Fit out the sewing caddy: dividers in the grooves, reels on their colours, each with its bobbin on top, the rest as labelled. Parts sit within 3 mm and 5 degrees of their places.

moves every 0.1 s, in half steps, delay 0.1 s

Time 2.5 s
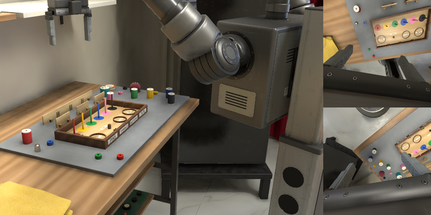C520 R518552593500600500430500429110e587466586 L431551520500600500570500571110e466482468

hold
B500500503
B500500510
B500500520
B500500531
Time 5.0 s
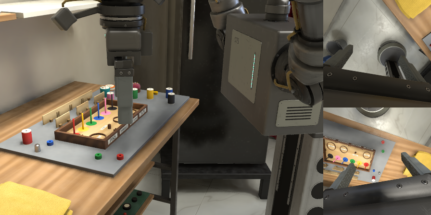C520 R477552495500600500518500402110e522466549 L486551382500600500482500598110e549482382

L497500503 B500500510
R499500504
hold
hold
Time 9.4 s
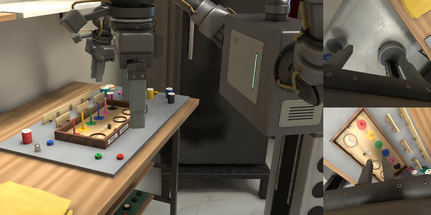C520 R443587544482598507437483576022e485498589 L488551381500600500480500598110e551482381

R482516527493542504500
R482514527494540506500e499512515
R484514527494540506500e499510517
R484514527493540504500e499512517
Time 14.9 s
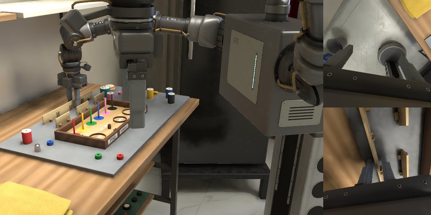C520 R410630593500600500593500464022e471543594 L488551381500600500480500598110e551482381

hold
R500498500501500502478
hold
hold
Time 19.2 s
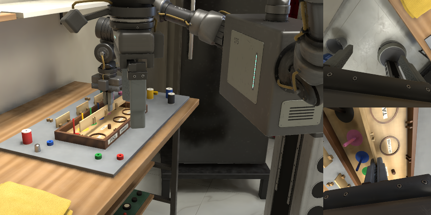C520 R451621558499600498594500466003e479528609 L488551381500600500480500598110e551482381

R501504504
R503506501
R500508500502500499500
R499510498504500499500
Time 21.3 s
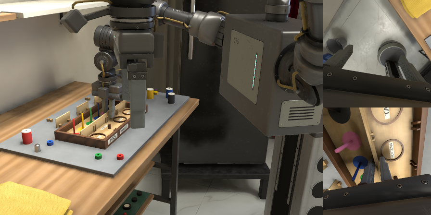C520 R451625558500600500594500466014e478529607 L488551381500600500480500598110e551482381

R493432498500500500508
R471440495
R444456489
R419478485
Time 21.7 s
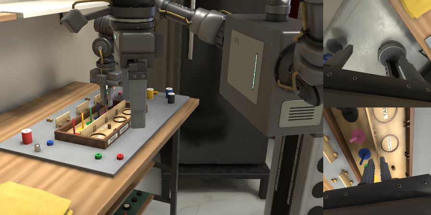C520 R448613558500600500594500466021e479522605 L488550381500600500480500598110e551482381

R403494482500502500500
R399510481e467508420
R399518481
R401522483
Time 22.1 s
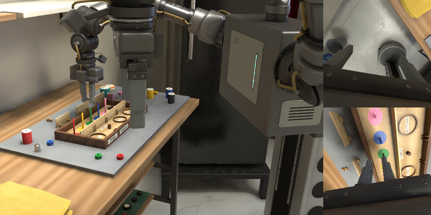C520 R428612554501600499594499465022e473524589 L488551381500600500480500598110e551482381

R410526484501502502500
R430528488
R453524493
R476514498
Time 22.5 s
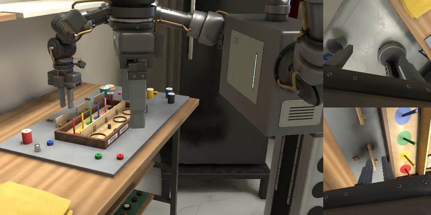C520 R412617551500600500593499464022e468531573 L488551381500600500480500598110e551482381

hold
hold
R500500500
hold
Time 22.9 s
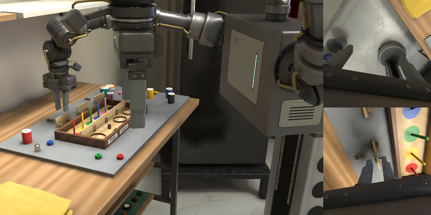C520 R410618551500600500593500464022e468532572 L488551381500600500480500598110e551482381

hold
R501522502
R499542503502500499500
R499552503
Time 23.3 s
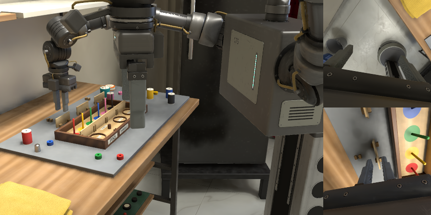C520 R410621551500600500593500464022e467535571 L488551381500600500480500598110e551482381

R498542501
R500524500
hold
hold
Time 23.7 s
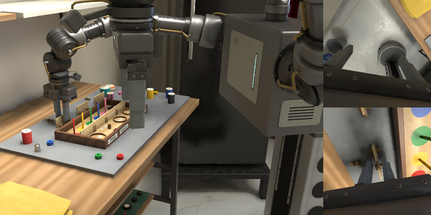C520 R410628551500600500593500464022e466539571 L488551381500600500480500598110e551482381

R500500500500500500478
R500500500
hold
hold
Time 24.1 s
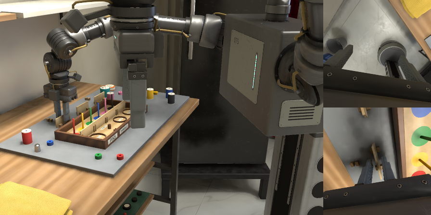C520 R410628551500600500593500464012e466539571 L488551381500600500480500598110e551482381

hold
hold
R500496500
R500478500
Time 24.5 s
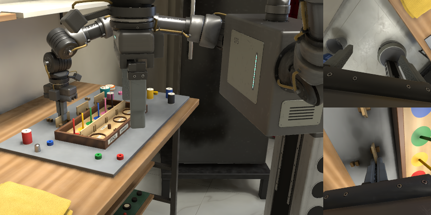C520 R410628551500600500593500464003e466539571 L488551381500600500480500598110e551482381

R504454499500498500500
R511434494500488500500
R521426489500478500500
R531436485500468500500
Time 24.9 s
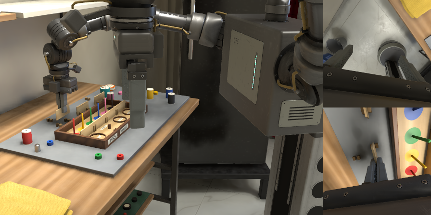C520 R411618550500600500595500469003e467533572 L488551381500600500480500598110e551482381

R536454482500462500500
R538472481499460498500
R538480481499460498500
R537484479500460500500
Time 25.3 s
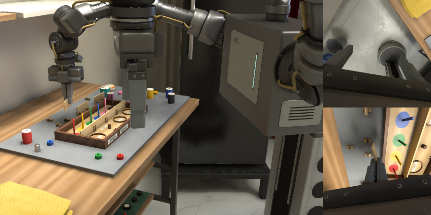C520 R419609546500600500600500498003e471522577 L488551381500600500480500598110e551482381

R537488479500460500500
R537492479500460500500
R537496479499458498500
R537498479499460498500
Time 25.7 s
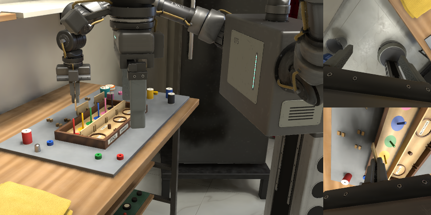C520 R427607542500600500596500527003e472518580 L488551381500600500480500598110e551482381

R538500481500460500500
R538502481500460500500
R538504481500460500500
R537506479500460500500
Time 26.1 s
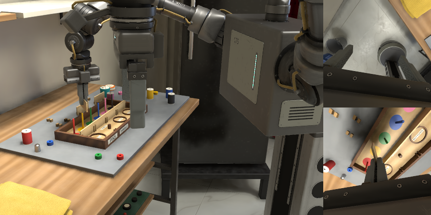C520 R434607538500600500587500550003e473517581 L488551381500600500480500598110e551482381

R537506479500460500500
R538508481499460498500
R536510482499460498500
R538512481499460498500
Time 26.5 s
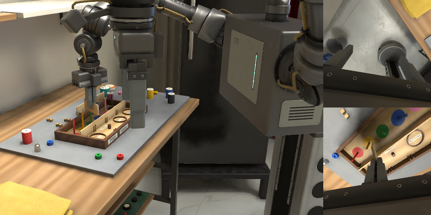C520 R442609534500600500566500575003e474515581 L488551381500600500480500598110e551482381

R537514479500460500500
R537518479500460500500
R534520482500462500500
R527522487500470500500
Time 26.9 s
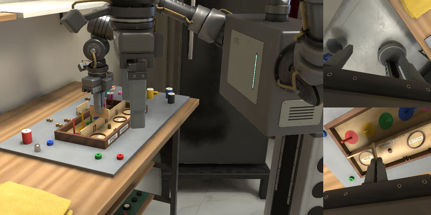C520 R449612530500600500546500589003e474515580 L488551381500600500480500598110e551482381

R520522491500480500500e497504491
R511514494499490498500
hold
hold
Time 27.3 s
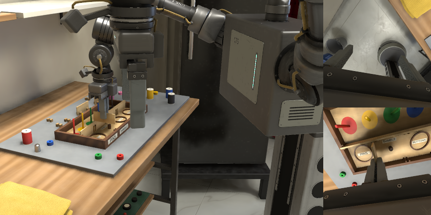C520 R452616528500600500534500594003e473516578 L488551381500600500480500598110e551482381

hold
R501502502
R503504501
R502510499
R502512499
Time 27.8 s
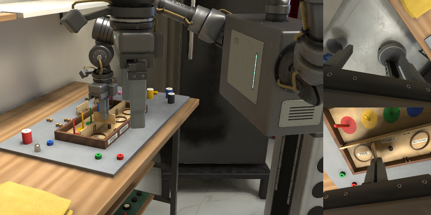C520 R452616528501600500534500594003e473517579 L488551381500600500480500598110e551482381

R498512501
R496512501
R498512501
R500514500
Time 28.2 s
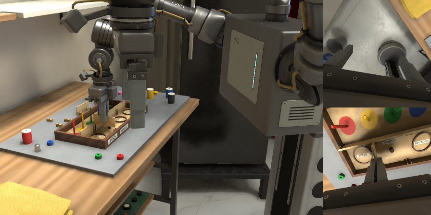C520 R452619528501600500534500594003e472519578 L488551381500600500480500598110e551482381

R500514500
R500514500
R500520500
R500526500
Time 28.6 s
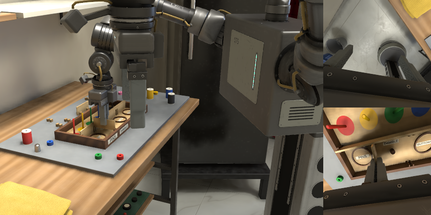C520 R452622528501600500534500594003e471521578 L488551381500600500480500598110e551482381

R500524500
R500516500499500503500
hold
R500502500500500500500
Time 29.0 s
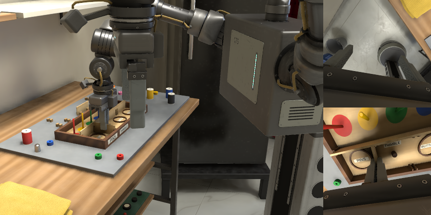C520 R452626528499600500534501594003e470524578 L488551381500600500480500598110e551482381

R500502500
hold
hold
R500502500500500500511
hold
